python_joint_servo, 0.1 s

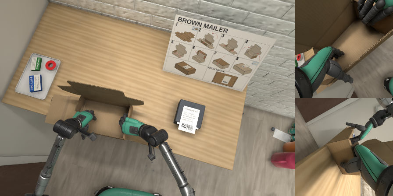R joints 63 15 -56 63 84 -52 -83, 631 42 883, 49 20 -85, -17 98 13, 3, tips 14 41 123, 19 60 123, 4 58 124, -12 57 121, -27 59 109. L joints 49 25 -24 81 35 -93 7, 580 227 883, -30 6 -95, -93 19 30, 91, tips 15 6 125, 21 -99 126, 4 -101 125, -12 -98 121, -28 -99 105. Torso joints 258. Base. Camera 504 -62 1874, 25 4 -97, 15 -99 0
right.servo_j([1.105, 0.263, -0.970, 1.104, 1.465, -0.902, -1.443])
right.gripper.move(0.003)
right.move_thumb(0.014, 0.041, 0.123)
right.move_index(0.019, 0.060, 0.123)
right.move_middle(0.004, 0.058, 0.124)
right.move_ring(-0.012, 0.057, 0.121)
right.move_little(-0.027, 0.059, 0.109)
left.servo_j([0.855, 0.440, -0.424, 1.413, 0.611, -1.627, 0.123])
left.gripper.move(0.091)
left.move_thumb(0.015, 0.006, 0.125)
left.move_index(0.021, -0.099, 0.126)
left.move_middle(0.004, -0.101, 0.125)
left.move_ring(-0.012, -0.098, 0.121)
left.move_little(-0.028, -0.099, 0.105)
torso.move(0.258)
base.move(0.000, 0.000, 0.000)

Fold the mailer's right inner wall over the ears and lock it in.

right.servo_j([1.099, 0.254, -0.971, 1.082, 1.476, -0.905, -1.466])
right.gripper.move(0.000)
right.move_thumb(0.021, 0.079, 0.100)
right.move_index(0.020, 0.042, 0.116)
right.move_middle(0.005, 0.048, 0.119)
right.move_ring(-0.012, 0.054, 0.120)
left.servo_j([0.917, 0.425, -0.438, 1.373, 0.628, -1.730, 0.121])
left.gripper.move(0.043)
left.move_thumb(0.016, -0.032, 0.126)
left.move_index(0.020, -0.081, 0.129)
left.move_middle(0.004, -0.091, 0.126)
left.move_little(-0.028, -0.099, 0.106)
